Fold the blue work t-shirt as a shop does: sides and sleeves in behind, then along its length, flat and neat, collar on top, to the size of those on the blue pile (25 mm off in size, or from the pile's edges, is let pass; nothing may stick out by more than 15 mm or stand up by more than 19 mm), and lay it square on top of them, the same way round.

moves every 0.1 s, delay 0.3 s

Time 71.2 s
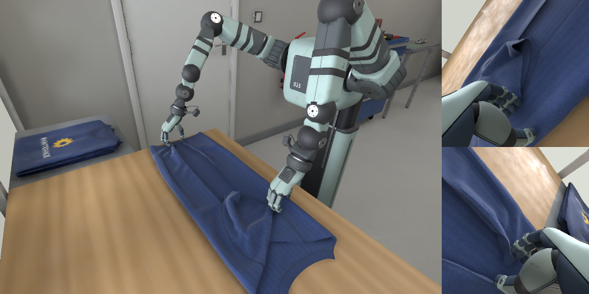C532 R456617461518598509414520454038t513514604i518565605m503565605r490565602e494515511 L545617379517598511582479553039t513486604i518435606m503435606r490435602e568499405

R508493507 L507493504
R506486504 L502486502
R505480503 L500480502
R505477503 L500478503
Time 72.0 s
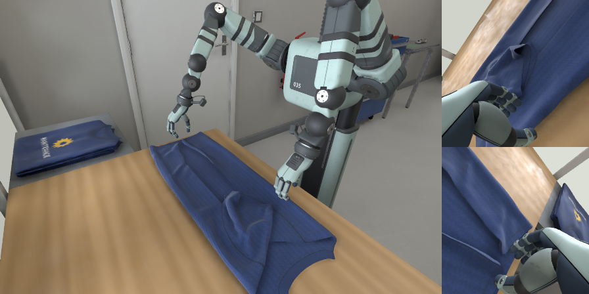C532 R462608466518598509414520454038t513514604i518565605m503565605r490565602e497508519 L549608382517598511582480553039t513486604i518435606m503435606r490435602e573491409

R504482490497493504500 L482482496498504504500
R503485489498493504500 L480485495497504504500
R503488489498494503500 L481489495498503504500
R502491491498496503500 L484491496498502503500
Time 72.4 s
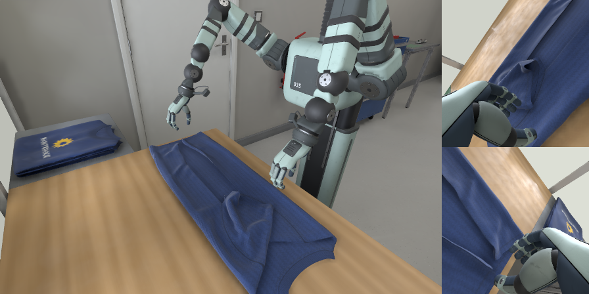C532 R463598464512599507417514445038t513514604i518565605m503565605r490565602e501503522 L544599382512599508585486550039t513486604i518435606m503435606r490435602e578486414

R502495495 L492495498
hold
R501499500500499500500
hold
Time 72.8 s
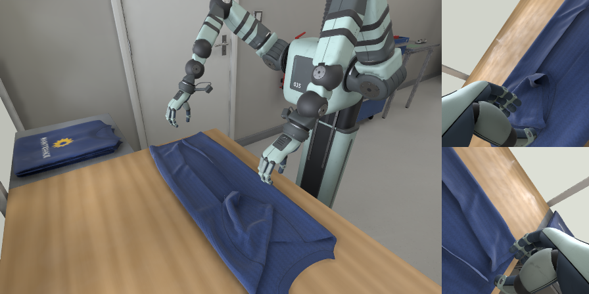C532 R464594459507600506421509439038t513514604i518565605m503565605r490565602e502501523 L536595380508600504588491547039t513486604i518435606m503435606r490435602e579485416

hold
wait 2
L501500499
hold
hold
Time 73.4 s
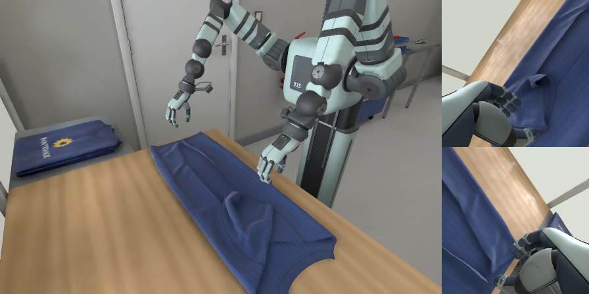C532 R464594459507600506422509438038t513514604i518565605m503565605r490565602e502501523 L536595380508600504588491547039t513486604i518435606m503435606r490435602e579485416

hold
R498501501500501499500 L493500498500502500500
R494503501501502499500 L484500496501504499500
R490505501501502498500 L478501494501506498500
R488507500502502498500 L474502493500507498500
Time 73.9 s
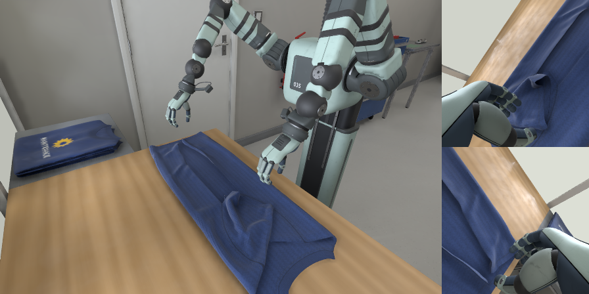C532 R464594459507600506422509438038t513514604i518565605m503565605r490565602e502501523 L536595380508600504588491547039t513486604i518435606m503435606r490435602e579485416

R487508501502502498500 L472503493500508498500
R488508501502502497500 L471504493501509498500
R489510501502503497500 L472506493501509498500
R490511500502503497500 L473508493501510497500
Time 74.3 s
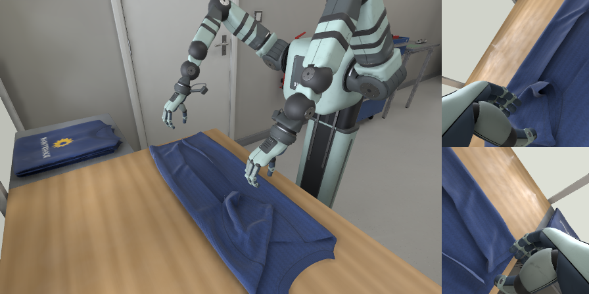C532 R459596460510599507420512441038t513514604i518565605m503565605r490565602e501503521 L527596378511599504591489540039t513486604i518435606m503435606r490435602e575488413

R492512499502503497500 L475509493501510497500
R495513499502502498500 L478510495500510497500
R498514499501501499500 L482512496500510498500
R499514499 L486513497501510498500
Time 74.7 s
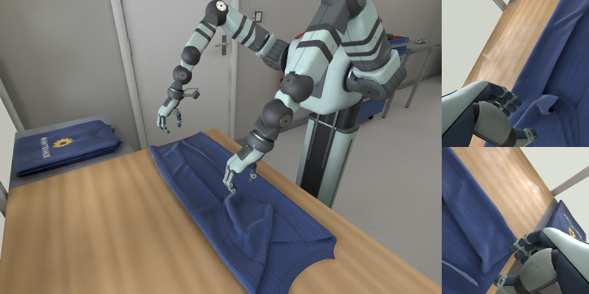C532 R454601460515598510419518445038t513514604i518565605m503565605r490565602e498507516 L514598375515599504595484526039t513486604i518435606m503435606r490435602e570496407

R500514499 L489515498501507498500
R500515499 L492517499
R500514500 L494520500
R500513500e494513497 L496521500
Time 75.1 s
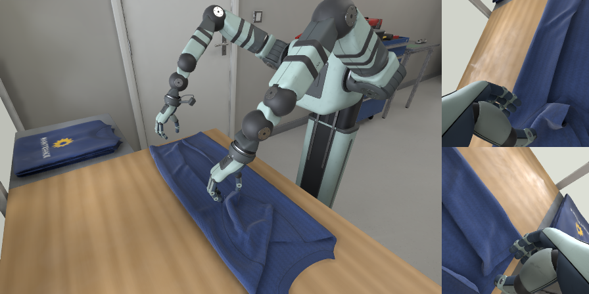C532 R452607460517598511418521447038t513514604i518565605m503565605r490565602e496511513 L505604372520598502597480511039t513486604i518435606m503435606r490435602e565505402

R501510500 L498520500
R501508500 L501516500
R498505498 L508509500
R496501497 L515502501
